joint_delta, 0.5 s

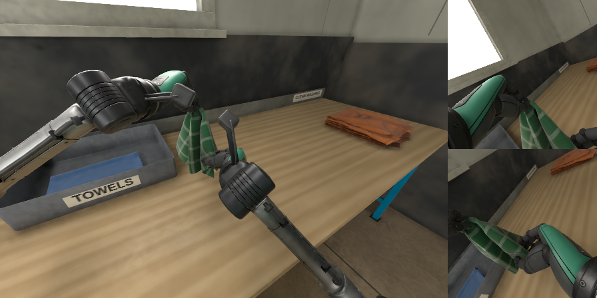R joints 45 12 -44 122 -8 -86 121, 560 34 180, 59 69 -41, 71 -69 -15, 22, tips 15 29 124, 21 65 125, 4 67 125, -13 64 122, -28 67 110. L joints 77 45 -48 121 28 -62 59, 606 74 306, 62 -30 -72, -73 10 -67, 0, tips 17 -40 125, 20 -54 127, 4 -49 126, -13 -47 122, -27 -49 109. Torso joints 179. Base. Head 0 20. Camera 187 0 444, 85 0 -53, 0 -100 0

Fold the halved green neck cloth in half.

R500500500500500500500478t503530489i499481494m500489497r500493499l500492500 Lt500480492i500516494m500505498r500500500l500500500 E500500
